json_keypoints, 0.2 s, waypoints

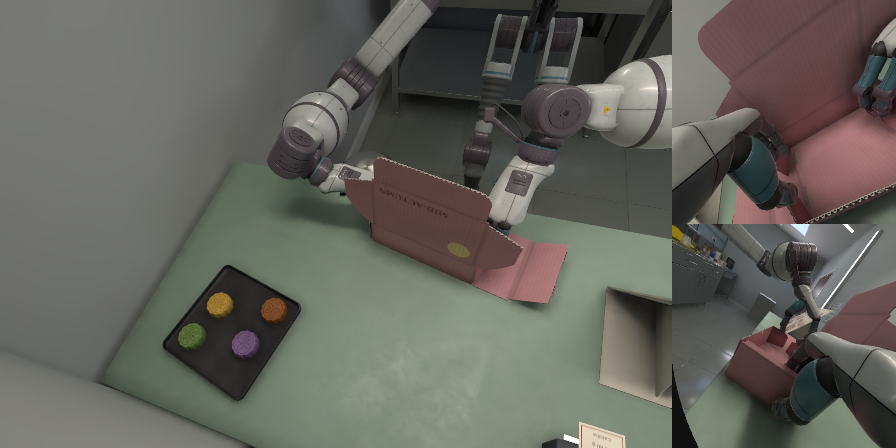R 775 -277 923, 3 37 -93, 11 92 37, 27, tips 21 35 154, 30 83 155, 6 81 155. L 790 -49 961, 1 -1 -100, -99 17 -1, 50, tips 21 -22 153, 30 -93 155, 6 -92 154. Base. Camera 1261 -119 1654, -49 -29 -82, -32 94 -14
{"right": {"points": [771.1, -321.2, 1034.1, 772.2, -298.5, 914.0, 777.2, -255.3, 931.3], "thumb": [21.1, 34.5, 153.8], "index": [30.1, 82.6, 154.6], "middle": [6.3, 80.9, 154.5]}, "left": {"points": [789.0, -48.7, 1080.7, 755.7, -43.5, 960.3, 825.1, -55.3, 961.2], "thumb": [21.2, -21.7, 153.0], "index": [29.6, -93.3, 154.8], "middle": [5.7, -91.6, 153.8]}, "base": [0.0, 0.0, 0.000]}

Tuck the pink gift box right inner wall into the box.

{"right": {"points": [774.2, -320.8, 1031.8, 774.5, -297.6, 912.0, 779.3, -256.7, 928.1], "thumb": [21.6, 37.2, 153.0], "index": [30.1, 82.1, 155.3], "middle": [6.3, 80.3, 154.3]}, "left": {"points": [793.9, -50.3, 1083.2, 755.8, -43.7, 963.5, 830.4, -56.5, 963.0], "thumb": [21.1, -21.8, 153.0], "index": [30.3, -93.6, 154.6], "middle": [5.7, -103.7, 157.8]}, "base": [0.1, -0.2, -0.001]}
